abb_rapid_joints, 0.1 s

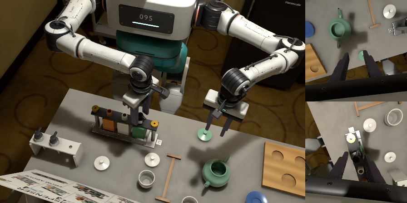R joints 99 3 -90 82 -81 92 -164, 434 51 156, 0 0 -100, 89 -46 0, 48. L joints 99 62 -86 104 98 -101 -151, 440 320 182, 0 0 -100, -24 -97 0, 42. Torso joints 328. Base. Camera 1049 179 1110, -58 -8 -81, -21 98 5
T_ROB_R: MoveAbsJ [99.3,3.3,-90.1,81.9,-80.7,91.8,-163.9], vmax, fine, tool0;
T_ROB_R: g_MoveTo 48.0;
T_ROB_L: MoveAbsJ [99.5,62.0,-85.8,103.8,97.5,-101.0,-151.0], vmax, fine, tool0;
T_ROB_L: g_MoveTo 42.4;
Set_torso [327.9];
Set_base [0.0,0.0,0.0];

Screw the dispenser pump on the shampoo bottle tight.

T_ROB_R: MoveAbsJ [97.9,3.4,-91.1,82.4,-81.9,90.5,-163.7], vmax, fine, tool0;
T_ROB_R: g_MoveTo 8.0;
T_ROB_L: MoveAbsJ [99.5,62.1,-85.8,103.9,97.6,-101.0,-151.0], vmax, fine, tool0;
